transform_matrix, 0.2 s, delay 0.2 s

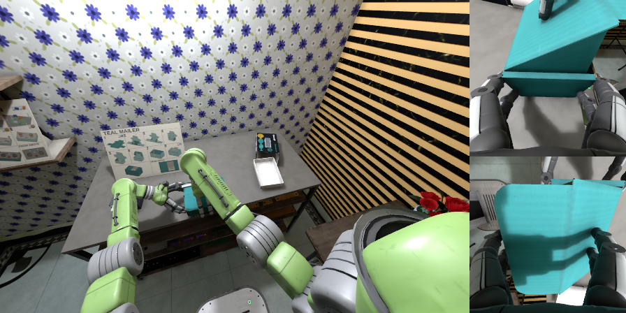R 507 8 938, 5 0 -100, 100 1 5, 126, tips 19 -75 146, 18 77 145, -18 76 145, -18 -76 146. L 579 106 868, -2 -79 -61, -100 2 0, 126, tips 18 75 145, 18 -69 147, -18 -59 149, -18 62 148. Base. Camera 112 -21 1566, 69 -20 -70, -28 -96 0
right matrix: -0.011 0.999 0.046 0.507 1.000 0.011 -0.003 0.008 -0.003 0.046 -0.999 0.938; gripper: 0.126; thumb: 0.019 -0.075 0.146; index: 0.018 0.077 0.145; middle: -0.018 0.076 0.145; ring: -0.018 -0.076 0.146
left matrix: -0.010 -1.000 -0.018 0.579 -0.612 0.021 -0.791 0.106 0.791 0.003 -0.612 0.868; gripper: 0.126; thumb: 0.018 0.075 0.145; index: 0.018 -0.069 0.147; middle: -0.018 -0.059 0.149; ring: -0.018 0.062 0.148
base: 0.000 0.000 0.000

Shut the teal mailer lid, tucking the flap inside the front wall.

right matrix: -0.010 0.994 0.113 0.507 1.000 0.011 0.000 0.007 -0.002 0.113 -0.994 0.925; index: 0.018 0.073 0.147; middle: -0.018 0.073 0.146; ring: -0.018 -0.075 0.146
left matrix: -0.011 -1.000 -0.021 0.579 -0.615 0.023 -0.789 0.106 0.789 0.004 -0.615 0.868; gripper: 0.112; thumb: 0.018 0.062 0.150; index: 0.017 -0.043 0.152; middle: -0.019 -0.040 0.151; ring: -0.019 0.044 0.150
